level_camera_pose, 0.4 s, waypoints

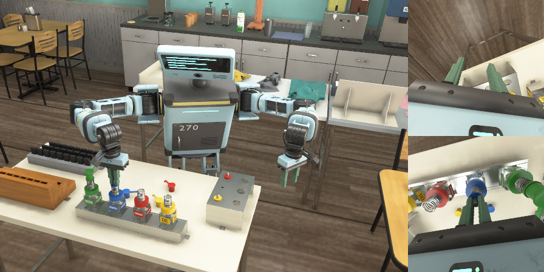R -323 850 1147, 0 100 -1, -96 0 27, 11. L 349 838 1152, 0 100 0, -83 0 -56, 48. Base. Camera 1049, 1 49 87, 100 -3 0
R419712537500600499404500527011 L587709538500600500417500444048 B500500500

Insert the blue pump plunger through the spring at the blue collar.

R419712537500600500404500527007
